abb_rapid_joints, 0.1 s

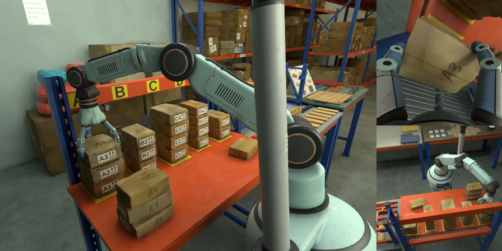R joints -30 44 52 -5 76 -149, 546 319 182, -1 0 -100, -100 1 1, 135, tips 0 -76 148, 68 36 148, -64 36 148. Torso joints 239. Base. Camera -238 573 545, 68 -63 -37, -68 -73 -2
MoveAbsJ [-30.3,43.9,52.2,-4.9,76.2,-148.5], vmax, fine, tool0;
g_MoveTo 134.7;
Set_thumb [0.0,-76.2,147.5];
Set_index [67.7,36.2,147.8];
Set_middle [-63.9,35.7,147.5];
Set_torso [239.1];
Set_base [0.0,0.0,0.0];

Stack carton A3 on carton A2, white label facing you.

MoveAbsJ [-30.2,44.4,52.8,-4.9,74.8,-149.3], vmax, fine, tool0;
g_MoveTo 119.7;
Set_thumb [0.0,-68.0,149.5];
Set_index [57.8,30.4,150.8];
Set_middle [-54.4,29.4,149.6];
Set_base [0.0,-0.1,0.0];
